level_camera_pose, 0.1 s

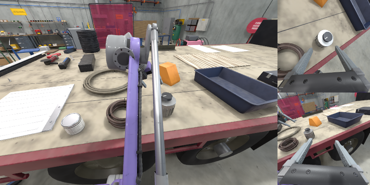R 316 258 -5, 19 29 94, 92 27 -27, 80. L 73 267 433, 48 81 33, 87 -41 -27, 80. Camera 548, 0 60 80, 100 0 0
R579565249519529594592527473080 L518567358548581533587459473080

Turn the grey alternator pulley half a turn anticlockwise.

L518567358548581533587459473040
